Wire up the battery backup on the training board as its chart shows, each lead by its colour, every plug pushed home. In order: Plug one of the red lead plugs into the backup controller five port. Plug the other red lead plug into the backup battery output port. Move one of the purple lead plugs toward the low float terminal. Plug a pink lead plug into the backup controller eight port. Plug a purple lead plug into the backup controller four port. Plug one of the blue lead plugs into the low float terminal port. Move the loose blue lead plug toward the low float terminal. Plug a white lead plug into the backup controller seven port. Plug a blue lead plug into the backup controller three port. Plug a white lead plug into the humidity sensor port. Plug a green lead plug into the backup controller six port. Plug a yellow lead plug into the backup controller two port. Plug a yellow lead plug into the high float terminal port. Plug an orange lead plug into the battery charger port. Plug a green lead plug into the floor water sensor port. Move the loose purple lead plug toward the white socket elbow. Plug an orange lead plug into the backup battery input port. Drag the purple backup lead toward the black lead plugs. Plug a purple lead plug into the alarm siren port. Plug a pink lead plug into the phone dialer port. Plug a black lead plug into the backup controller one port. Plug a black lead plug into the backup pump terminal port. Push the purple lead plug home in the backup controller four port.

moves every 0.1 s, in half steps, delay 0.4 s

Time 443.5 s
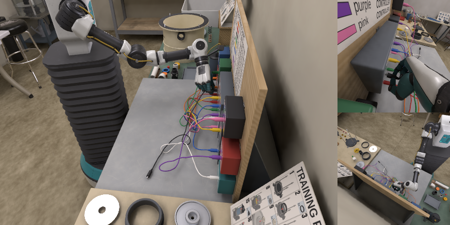C540 R548663481539591487469499405001t518534606i518556609m507545563r490544556l478542550e457629516

hold
R516492500
hold
hold
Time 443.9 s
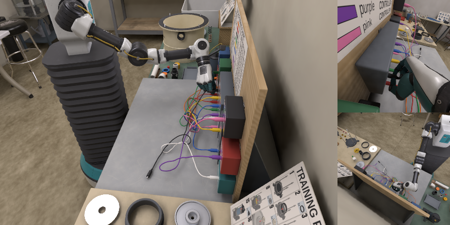C540 R550663480539591487469499405001t517535606i518557609m507545563r490544556l478542550e459626516

R504496501i505478484
R497496500t505515493i503483489m500499501r500499501l500499501
R494496500t503498503i500501500m500499505r500498503l501498504
R496496502t501482507i497521504m500499510r500496506l500499505
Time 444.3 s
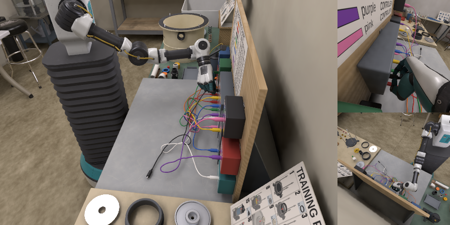C540 R550663480539591487469499405001t514535605i518557609m507545563r490544556l478542550e460625516

R492494503t500477507i496526504m499500508r500498505l500498505
R486490504500502500500t498481504i496523503m499500506r500499504l500499503
R472472499500504500500t499490500i499509500l500500502
R457456489498506499500t500497500r500500502l500500502
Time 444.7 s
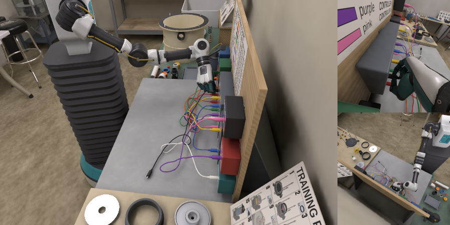C540 R550663480540591487469500405003t515534607i519558610m507544566r490542558l479541553e458627516

R437448463497510497500r500500502
R424450436497516497500r500500502
R419464413498518496500r500500502l501500501
R421480399498520496500l501499501
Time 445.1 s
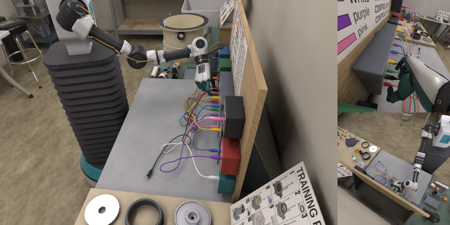C540 R546660480540591486468500405037t514511613i515583613m506544574r490540563l478540557e457629516

R425498394497520497500
R426508393497520497500
R428518397498520499500
R427522396498522499500
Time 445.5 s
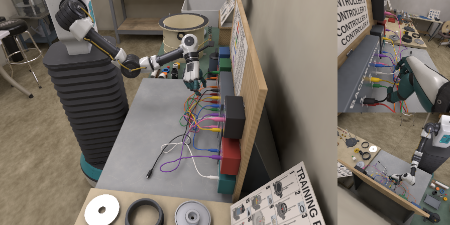C540 R532652465541589481458500409037t515511613i515583613m506544574r490540565l479540559e449637507

R425526397498524496500
R421530402498526496500
R417532406497530497500
R416534410498532499500
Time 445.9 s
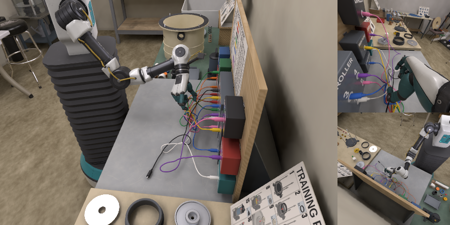C540 R517655443539588474446499416037t515511613i515583613m506544574r490540566l479539559e439642489

R409534415498536499500
R404534421497540497500
R400538428495546496500
R404546437495550496500
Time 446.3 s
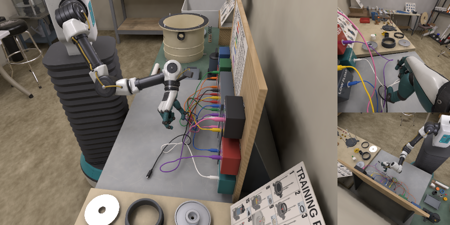C540 R502662422536587465431500428037t515511613i515583613m506544574r490540566l479539559e427641471

R419562450497546497500
R441572464497538500500
R466566481499522502500
R485548492499510502500
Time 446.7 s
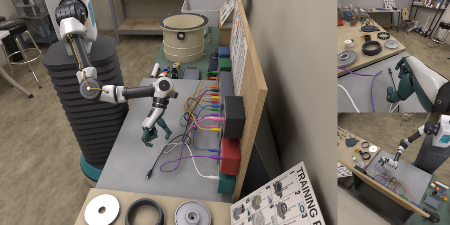C540 R482670405526585455413501451037t515511613i515583613m506544574r490540566l479539559e415636457

R496524499
hold
R499498502
hold
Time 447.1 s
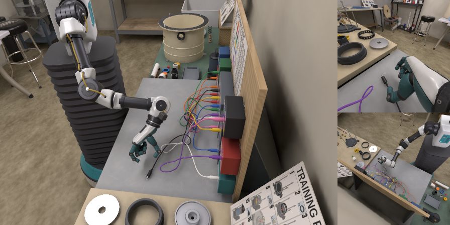C540 R471684398516584449404501472037t515511613i515583613m506544574r490540566l479539559e414636457

R500498500t501505494i501494494
R504500493t501507497i500497499
R507506483t500507499i500493499m500500499r500500499l500501499
R508512475t500502498i500497498m500500501r499500500l500501500
R508518475500502500500t501505497i501495497
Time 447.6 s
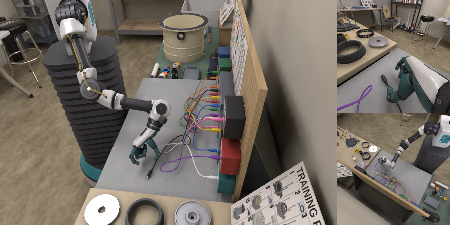C540 R471687397515584448404500472035t515513612i516581612m506544574r490540566l479539559e415638459

R508522475t500500499i500500499m501500500
R509526478t501511496i502489495m501500497r500501498l500500498
R503526487t500501499i500497499m500499500r501500500l500499500
R500526497t501508496i502490496m500500499r500500499l500500499
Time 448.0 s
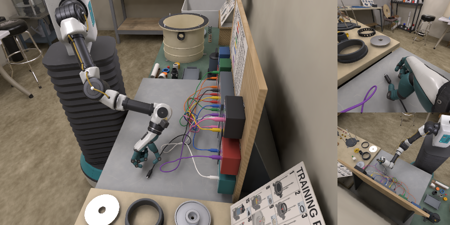C540 R473689393515584449404500473026t515519609i516575609m506544574r490540565l479540559e418637460

R497520503t500497501i499503502m500500502r500500501l501500501
R499514504r500500501
R497506503i499505502
hold
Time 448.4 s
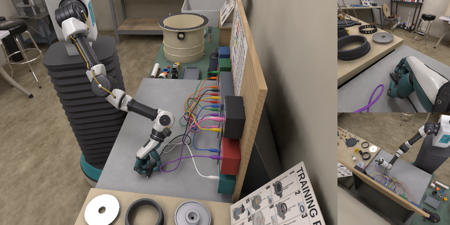C540 R474695389514584448404500473016t516525606i517568606m506543573r490540565l478539559e426636463

hold
Ri500502501
Rt500503501i500496501
hold
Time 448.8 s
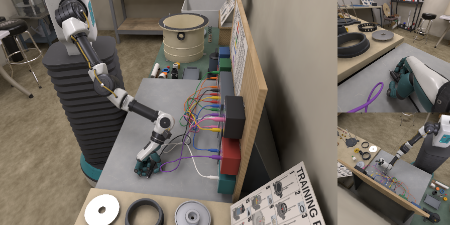C540 R474698389515584448404500473017t517524606i517569607m507544574r490540566l479539559e428636465

hold
Rt500503500i501495500
Rt500503500
Ri500495500
Rt499498500i500496500
Ri500496500
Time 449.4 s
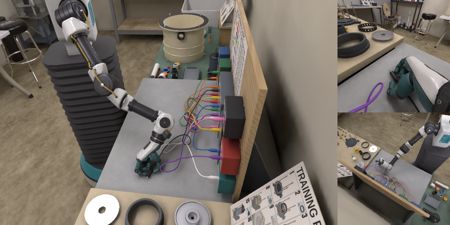C540 R474698389515584448404500473014t518526607i517566608m507544574r490540566l479539559e428636465

Ri501496501
R499502504500500500500i501496501
Ri500496500
Ri500495500
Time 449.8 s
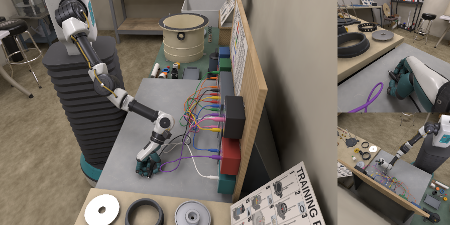C540 R474698389515584448404500473009t518528606i518561607m507544574r490540566l479539559e428636465

Rt499504499i500497498m500500499
Rt500512496i502491494m500500497r500501498l500500498
Rt501519492i503486490r500500497
Rt502519491i504483489m500500497r500500497l500500497
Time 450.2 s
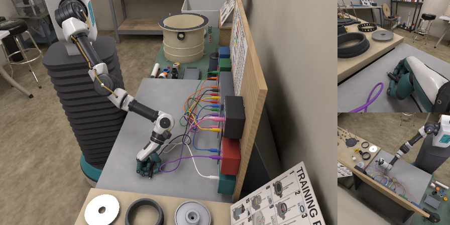C540 R474698389514584448404500473008t518527606i519557608m507544574r490540566l479539559e429636465

Rt502519491i504481488m500500497r500500497
Ri504480487m500500497r500500497l501501498
Rt502519489m500500497r500500497l501501498
Ri505479486m500500497r500500497l500501498
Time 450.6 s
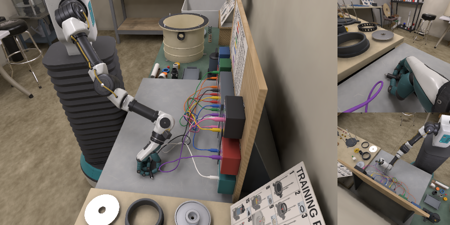C540 R474698389514585449404500473002t518532605i519555607m507544572r490540564l479540558e429636465

hold
R496500502i505478485m500500497r500501497l500500498
R497478503500498500500
R499452504500496500500m500500497l500501498
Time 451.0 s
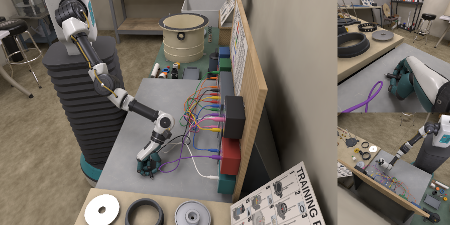C540 R474698390514584448404500473001t517534606i519556608m507544568r490540561l479540555e429636465

R499430507500490500500t503517489i505480486m500501498r500501498
R497424519500482500500t502514491i504482488m500501498l500501499
R495430530500474500500t502516490i504481487r499501499
R494438540502468501500t502518489i505479485r499502499
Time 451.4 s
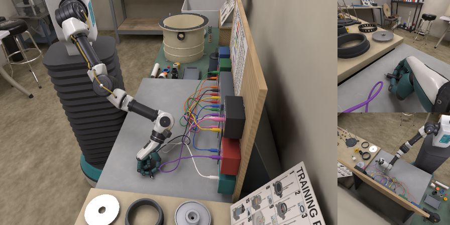C540 R474695390515584448404500472001t517534606i518556609m507544565r490541558l479541552e427637465

R494456556502460501500t502519488i505478484
R493470571502454501500r500501500
R490480590503444503500
R491482601503438503500
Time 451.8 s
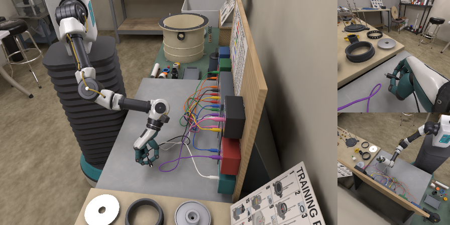C540 R474682394522584451409500459001t518534606i519556609m507545562r490542556l478542551e414635456

R492484612505434504500
R492484621505434504500
R496486619503446503500
R500492612502460501500
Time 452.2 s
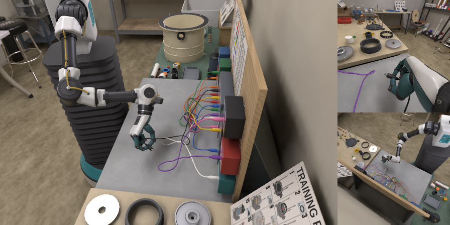C540 R473676409536585462428499431001t517534607i518556609m507545562r490543556l478542551e397629446

R504496589502478501500
R505496561500490500500
R505498534t503517489i505480485
Rt502513492i504483489r500500499l500500499
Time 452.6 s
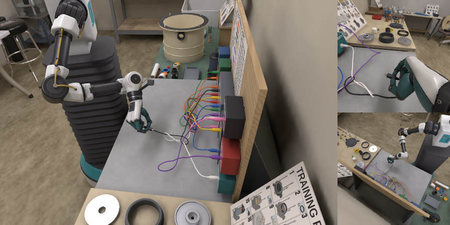C540 R472674433546587480462500408001t517534607i518556609m507545562r490543556l478542551e384624443

Rt501508495i503487493m500501499
Ri503488493
hold
Rm500500501
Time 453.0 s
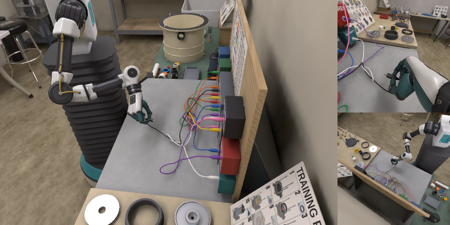C540 R472673444547587484468500405001t517534607i518556609m507545562r490543556l478542551e380639457

B502505501
B505516502
R502496507 B510530504
B514542506
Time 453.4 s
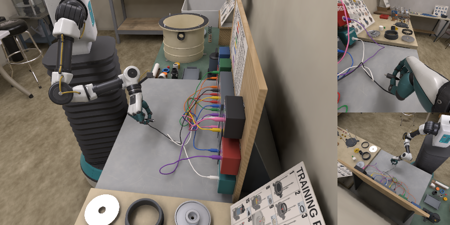C540 R472673443547587484468500405002t518534607i518556609m507546561r490543555l478542550e380639457

B518553507
B520559508
B521561509
B521562509
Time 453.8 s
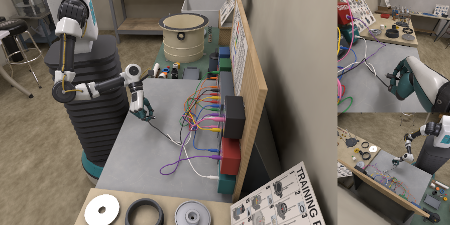C540 R474674452548587485469500405002t518534607i518556609m507546562r490543555l478542550e382640464

B519557508
B517550507
B513539505
B509527504
